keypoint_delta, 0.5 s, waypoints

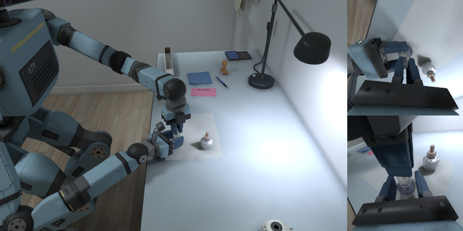R -20 695 765, 77 15 62, 63 0 -78, 44. L -15 651 767, 0 100 0, 91 0 41, 11. Camera 739, -2 61 79, 100 4 0

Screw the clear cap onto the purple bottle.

R500501500505501494495501506 L501510500495501498503501502
